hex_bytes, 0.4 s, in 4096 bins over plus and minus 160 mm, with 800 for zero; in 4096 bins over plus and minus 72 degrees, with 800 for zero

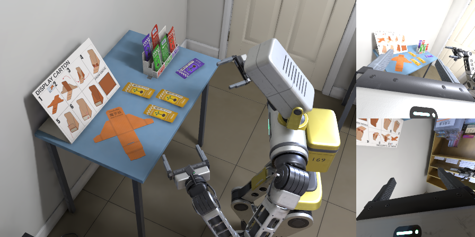R 225 1290 1367, -91 7 -40, 40 30 -86, 110. L 32 1197 880, -33 7 94, 94 -3 33, 110. Base. Camera 2363, 1 76 66, 100 -2 0

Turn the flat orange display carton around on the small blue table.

8008008008008008000008068027FE8008008000009AE7F27B0
